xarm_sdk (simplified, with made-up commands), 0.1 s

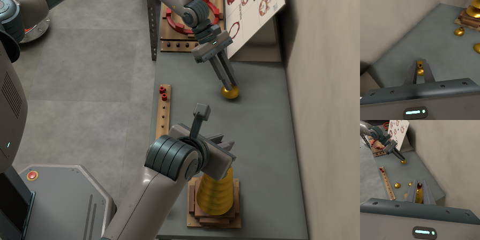R 660 -110 340, 40 58 -71, 82 -57 0, 17. L 720 285 55, 49 -51 -71, -72 -69 0, 18. Base. Camera 581 -588 1134, -2 56 -83, 100 3 0
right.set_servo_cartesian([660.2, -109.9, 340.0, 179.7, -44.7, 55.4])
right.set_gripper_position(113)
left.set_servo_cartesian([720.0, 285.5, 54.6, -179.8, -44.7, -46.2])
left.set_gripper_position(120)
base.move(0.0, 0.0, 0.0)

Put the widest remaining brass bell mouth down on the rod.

right.set_servo_cartesian([659.4, -109.9, 287.9, 179.9, -44.8, 55.3])
right.set_gripper_position(74)
left.set_servo_cartesian([715.8, 265.0, 104.5, -179.9, -44.8, -51.0])
left.set_gripper_position(55)
